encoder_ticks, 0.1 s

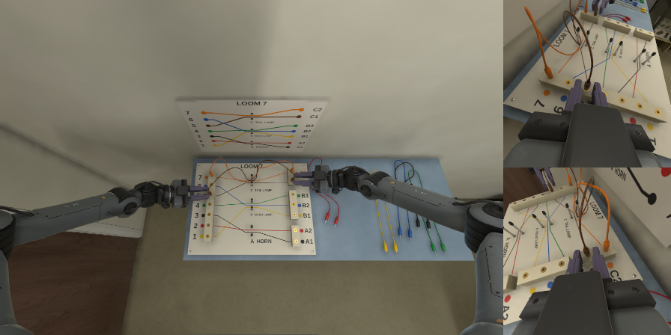R joints 57 47 -113 73 2 38 48, 475 -183 63, 15 86 -50, 98 -17 0, 22. L joints 59 52 -121 85 8 31 48, 418 180 66, 15 -85 -50, -98 -18 0, 22. Torso joints 574. Base. Head 0 69. Camera 216 0 861, 36 0 -93, 0 -100 0
2696,2581,763,2877,2076,2478,2598,22,2721,2641,674,3010,2142,2403,2591,22,574,0,0,2048,2048,2830

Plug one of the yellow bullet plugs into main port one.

2738,2617,728,2916,2081,2477,2616,22,2764,2676,643,3043,2137,2405,2601,22,574,0,0,2048,2050,2830
